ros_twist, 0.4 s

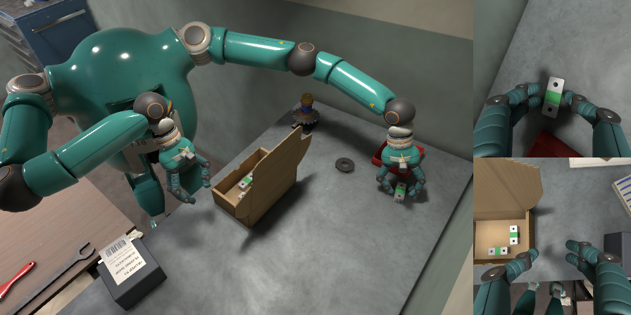R 412 36 1007, 36 12 -93, 33 -94 1, 41, tips 0 -30 146, 12 29 147, -12 29 147. L 624 550 874, 38 -3 -93, -69 -68 -26, 35, tips 0 27 145, 12 -25 147, -12 -25 147. Base. Camera 904 -45 1614, -64 26 -72, 47 88 -10

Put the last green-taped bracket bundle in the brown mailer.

right_twist: {linear: {x: 0.000, y: 0.000, z: 0.000}, angular: {x: 0.00, y: 0.00, z: 0.00}}
right_gripper: {position: 0.041}
right_thumb: {thumb_x: 0.000, thumb_y: 0.000, thumb_z: 0.000}
right_index: {index_x: 0.000, index_y: 0.000, index_z: 0.000}
right_middle: {middle_x: 0.000, middle_y: 0.000, middle_z: 0.000}
left_twist: {linear: {x: 0.000, y: 0.000, z: -0.001}, angular: {x: 0.00, y: 0.00, z: 0.00}}
left_gripper: {position: 0.022}
left_thumb: {thumb_x: 0.000, thumb_y: -0.010, thumb_z: -0.002}
left_index: {index_x: 0.000, index_y: 0.017, index_z: 0.000}
left_middle: {middle_x: 0.000, middle_y: 0.017, middle_z: 0.000}
cmd_vel: {linear: {x: 0.000, y: 0.000}, angular: {z: 0.000}}
